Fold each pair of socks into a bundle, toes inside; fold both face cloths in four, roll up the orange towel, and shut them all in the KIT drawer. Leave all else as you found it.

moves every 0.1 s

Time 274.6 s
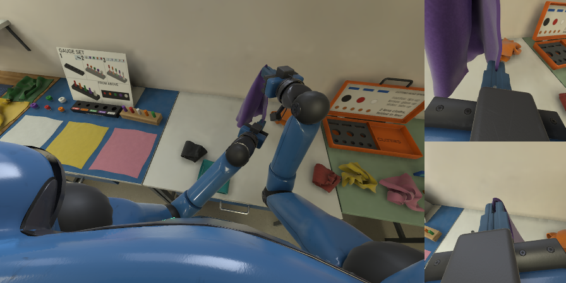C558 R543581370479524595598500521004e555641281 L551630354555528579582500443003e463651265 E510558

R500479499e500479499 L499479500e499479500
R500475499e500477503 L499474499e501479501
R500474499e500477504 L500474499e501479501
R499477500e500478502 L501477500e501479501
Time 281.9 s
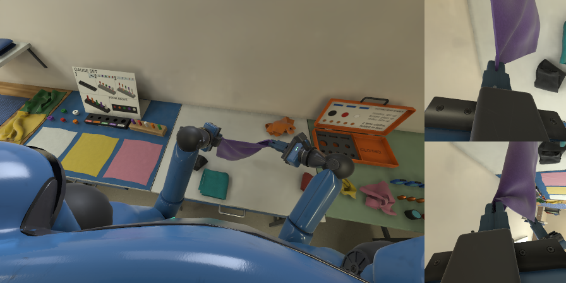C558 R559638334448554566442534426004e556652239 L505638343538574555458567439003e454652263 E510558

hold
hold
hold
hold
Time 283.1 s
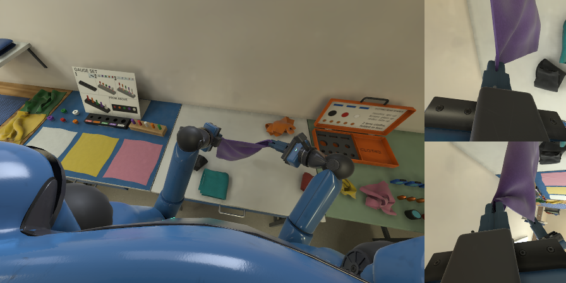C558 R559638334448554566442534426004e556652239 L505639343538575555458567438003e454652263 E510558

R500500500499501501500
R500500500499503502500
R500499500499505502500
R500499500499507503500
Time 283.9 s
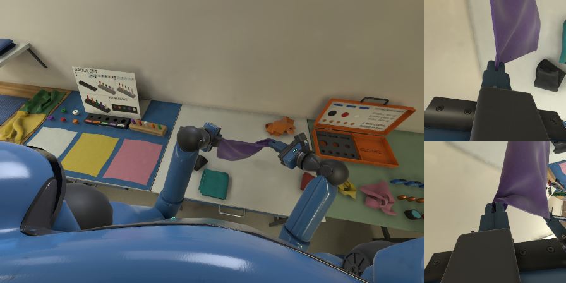C558 R559638335458553574424525440004e553652233 L505639343538575555458567438003e454652263 E510558

R500499500498512505500
R500499500498512504500
R501500500498512504500
R501500500499512505500
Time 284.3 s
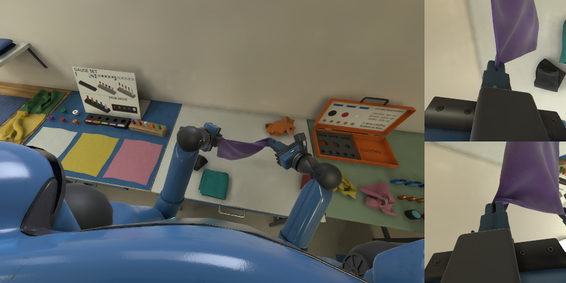C558 R559638335469552579413518454004e551652228 L505639343538575555458567438003e454652263 E510558

R501500499499512505500
R501499499498511505500
R501499500498511505500
R501500500498512505500
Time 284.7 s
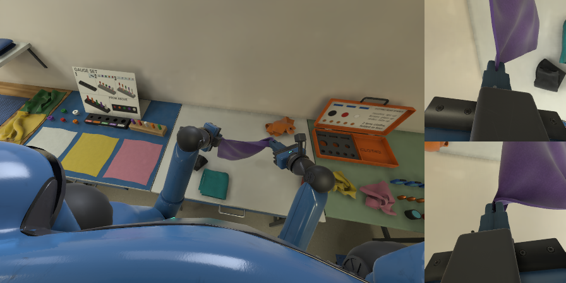C558 R560638335477553582406510467004e550651224 L505639343538575555458567438003e454652263 E510558

R500500499498512505500
R500500499499512504500
R501500499499510504500
R501499499499508504500
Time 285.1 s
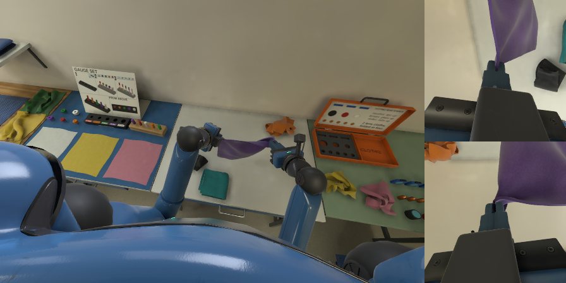C558 R560638334489553584401503485004e551651220 L505639343538575555458567438003e454652263 E510558

R501499500499506502500
R500500500499504501500
hold
hold
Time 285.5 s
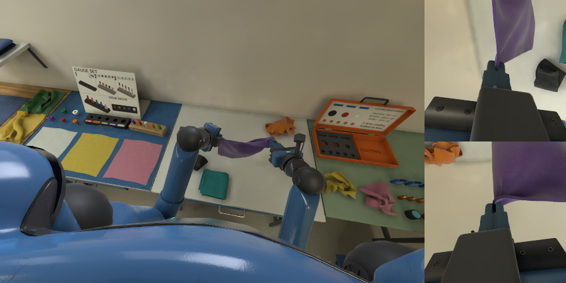C558 R560638334492554584401501490004e551651220 L505639343538575555458567438003e454652263 E510558

hold
hold
hold
hold
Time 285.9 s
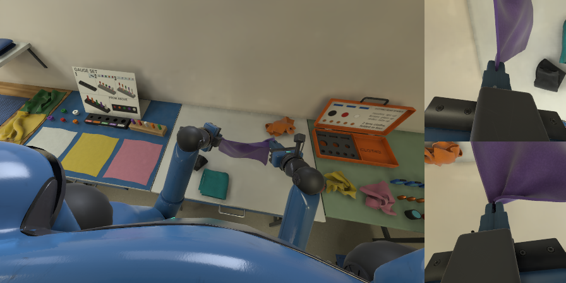C558 R560638334492554584401501490004e551651220 L505639343538575555458567438003e454652263 E510558

hold
hold
hold
hold
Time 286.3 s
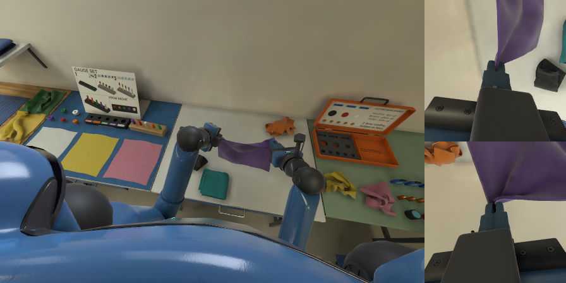C558 R560638334492554584401501490004e551651220 L505639343538575555458567438003e454652263 E510558

hold
hold
R500502499 L500501499
R500504497 L500503498
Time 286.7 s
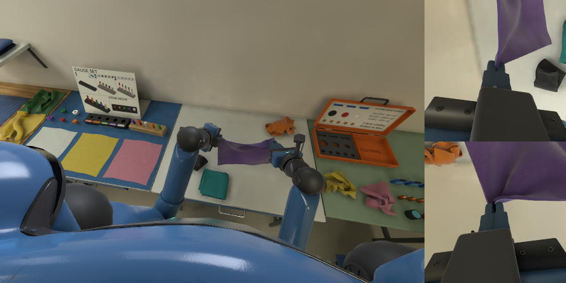C558 R560639334492554584401501490004e551651220 L505639343538575555458567438003e454652263 E510558

R500507495499501501500 L500507496500498500500
R500510494 L499510495500497500500
R500513493498502502500 L499513495501497500500
R500517493497502502500 L499516496500496500500
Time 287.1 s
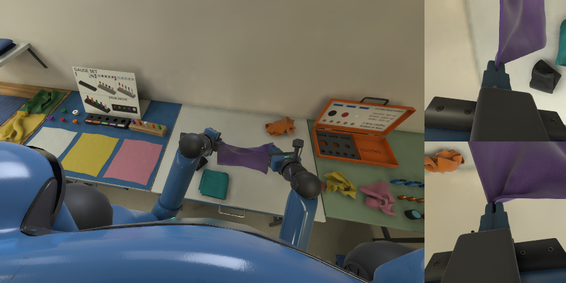C558 R560644331492556582400498491004e550650215 L505644341536574557461567437003e451652258 E510558

R500519497497502501500 L500519498499496500500
R501520501497501501500 L500520501499497501500
R502519508496501501500 L501519508499498501500
R503518514495501500500 L503519515498500501500
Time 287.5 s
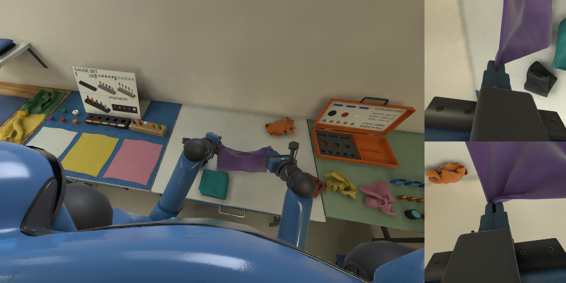C558 R561653333493560579400497493004e550650214 L506653344533576557463565434003e449652255 E510558

R503518520494500500500 L504518521497500502500
R504517524495500500500 L504517524497500502500
R505516524495500499500 L504516524498500501500
R504517522495500499500 L504516522498500501500
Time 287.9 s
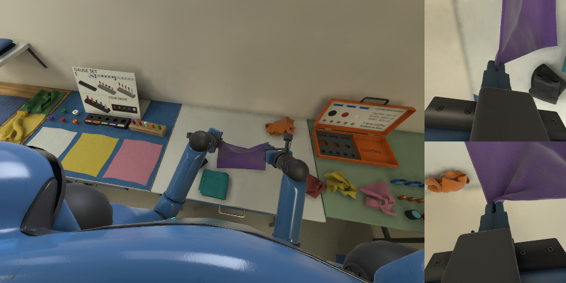C558 R562661343493567574400498493004e552652225 L507661353531579553461562431003e452652260 E510558

R504516520496501500500 L503516520498500502500
R504516519496501500500 L503517519497500502500
R503516519496500500500 L503517519497500501500
R503517519496500500500 L503516519498500501500
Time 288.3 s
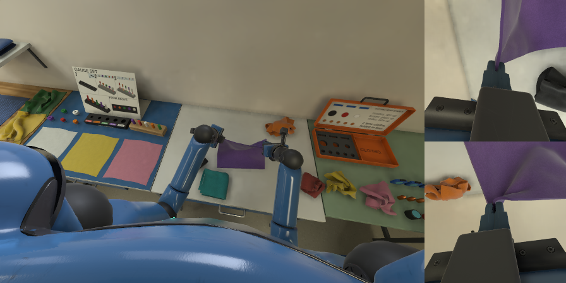C558 R564668352493571570400497493004e554652236 L509668363529581550460558429003e456651268 E510558

R504517520496500500500 L503516519498500502500
R504516519496500499500 L503516520498500502500
R503516519496501499500 L503517519497500502500
R503517519496501500500 L503517518497500501500
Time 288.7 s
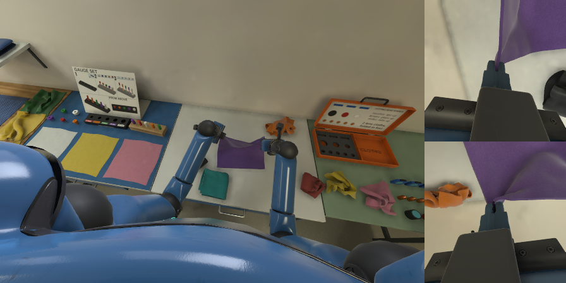C558 R565676361494576565400498494004e556652245 L510676371527584547458554427003e459649275 E510558

R504517519497500500500 L503516519498500501500
R504517518497500500500 L504517519498500502500
R503517518496500500500 L504517518497500502500
R503517519496500500500 L503517518
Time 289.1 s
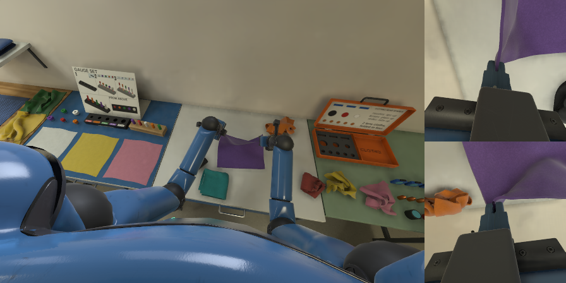C558 R566684370494579561400497493004e557650255 L512684380525586544457550425003e462646282 E510558

R504517519497501499500 L502517519498500501500
R504517518497501499500 L503517519497500501500
R503516517496500500500 L503517518498500502500
R503516517496500500500 L503516517498500502500
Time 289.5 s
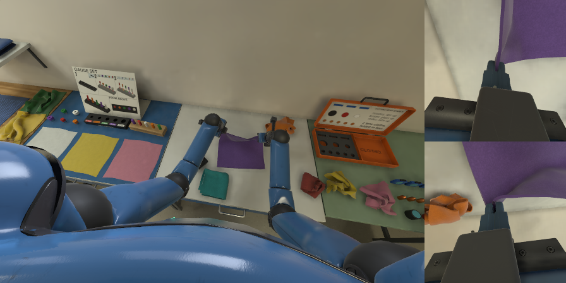C558 R568692378495583556400498493004e559647265 L513692388523588540456547423003e466642291 E510558

R503515515 L503514515498500501500
R502513513498500500500 L502512512498500501500
R501509510498500500500 L501510509
R501506507498501500500 L501507508
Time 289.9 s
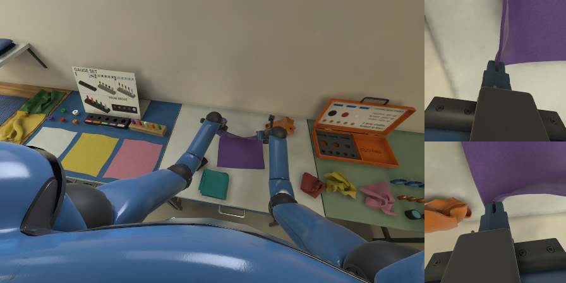C558 R569697383495584553400498493004e560644272 L514697393522590538456544422003e468638298 E510558

R501505504 L501504505499500500500
R501502503 L500502503
R500501501 L500501501
R500500500
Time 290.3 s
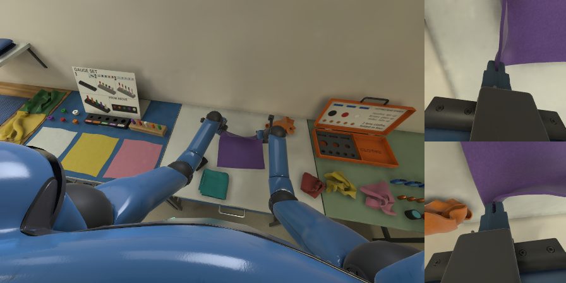C558 R569698384495585553400498494004e560643275 L514699395523590538456544422003e469637300 E510558

hold
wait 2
R500498499 L500499499
R500497498 L499497497
R500495497501500500500 L499494494501499500500
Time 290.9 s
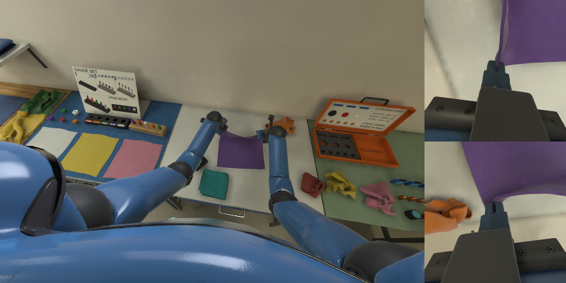C558 R569698384495585553400498494004e560643274 L514698394523590538456544422003e469637299 E510558

R500492495 L498492492
R500489493501500500500 L498491489501499500500
R500487492502500500500 L497489487502499499500
R499487490503500500500 L497489484502499499500
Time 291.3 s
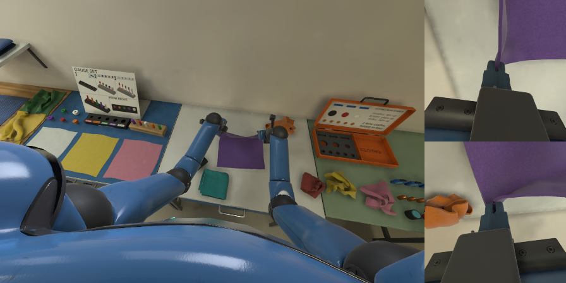C558 R569693381495584555400498493004e560645270 L513694390522589540457546422003e467641293 E510558

R499488488 L497490483502499499500
R499491487502501501500 L497492482502499499500
R499494487503501501500 L497495481502499498500
R499497486503500500500 L497498480502499498500
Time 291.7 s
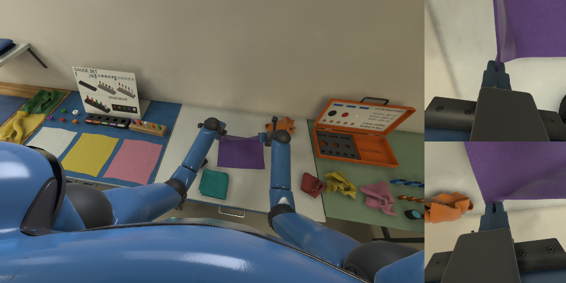C558 R569689376495581558400498494004e559648263 L512690382524587544459550423003e463645284 E510558

R499499485503500500500 L496499480503499499500
R498500484 L496500479503500499500
R498501483502500500500 L497501478503500498500
R498502483502500500500 L497502479503500498500
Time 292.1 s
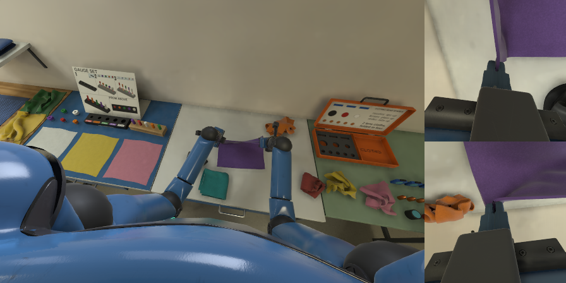C558 R568689369494579561400498493004e558650255 L510690372525584548461554425003e459649274 E510558

R498503483502500501500 L497502479503500498500
R499503484503500501500 L497503480503500498500
R499503484503501500500 L497504481504500498500
R499505485503501500500 L497506481504500498500
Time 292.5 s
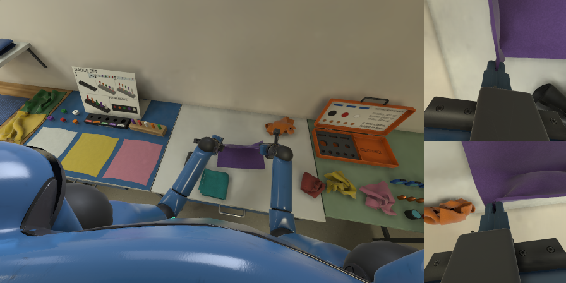C558 R567691362494577564400498493004e556652246 L509692364528581552463559428003e454651264 E510558

R499508485503500500500 L497508482504500498500
R499512485502500500500 L498511483503500498500
R499514486502500500500 L498514483503500498500
R500515487503500500500 L497515484504500498500
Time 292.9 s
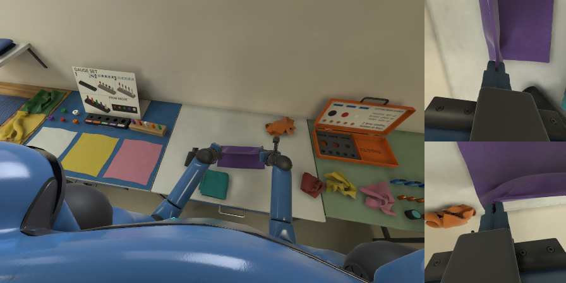C558 R567695355493574567400498493004e555652238 L509697356530577556464564431003e449652255 E510558

R500516487503501500500 L497516485504500498500
R499516488502501500500 L498516486503500499500
R499515489502500500500 L498516487502500499500
R500515490502500500500 L498515489502500499500
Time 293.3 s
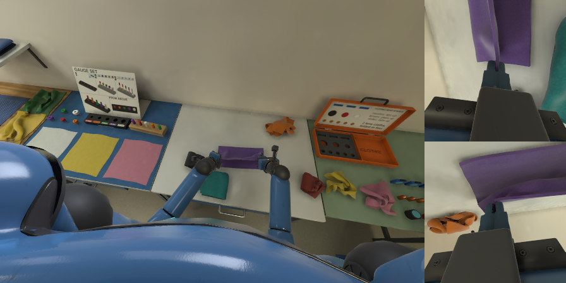C558 R566702350493572569400497493004e553652231 L508703350531574559466567434003e445652249 E510558

R500514492 L499514491
R500513494501501500500 L499512493501500499500
R501510496 L499510495
R501507497501500500500 L499507497501500500500
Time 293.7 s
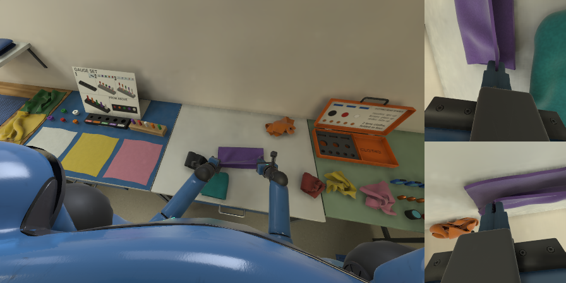C558 R566708347493570571400497493004e553652229 L507709346533572561467569436003e443652246 E510558

R501504499 L499504498
hold
hold
hold
R502499498500500500514 L499498501500500500510
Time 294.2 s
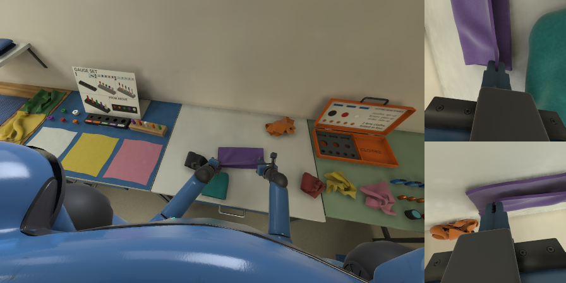C558 R566709347493570571400497493004e553652228 L507710346533572561467569436003e443652246 E510558

R503498496500500500524 L499496500500500500516
R504496493 L498494498
R506493489500501499525 L496493496500500500519
R506490485 L493491492
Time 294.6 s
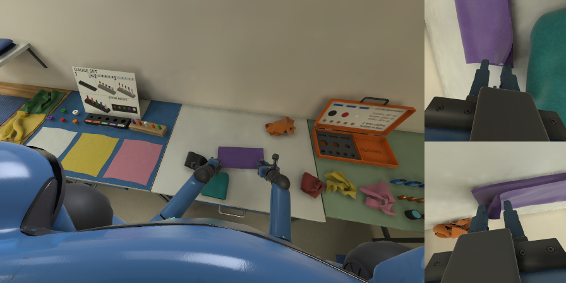C558 R568708343493570571400497493032e552652225 L507708345533572561467570436022e442652245 E510558

R507488485500499499500 L489490489
R506488490498496496500 L488488491499500501500
R505489496496493493500 L489489494498500501500
R505490500495490491500 L489489497498500501500
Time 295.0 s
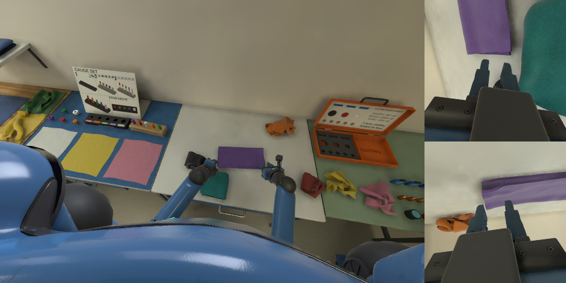C558 R571702339493572569401503487032e550651223 L502703341532573560466568435022e439651240 E510558

R505491502495489490503 L489489498497500502503
R505492503495489490500 L489489499497500502500
R504493502495489490504 L489490498497500501504
R504494501495488490500 L488490497498500501500
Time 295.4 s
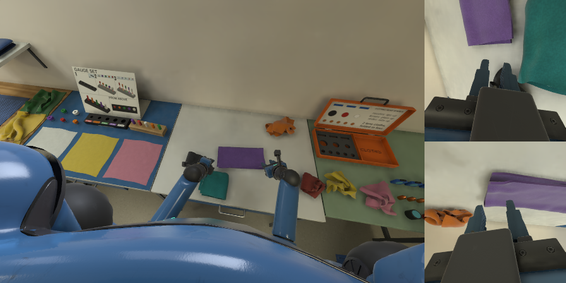C558 R572699339494577563405515472036e551652227 L497699340531576557465565433022e439650237 E510558

R504496501495487491500 L487491496498500501500
R503498501496487492500 L487491496498500501500
R504498502496487492500 L487491496498500501500
R504498501495487492500 L487491496498500502500
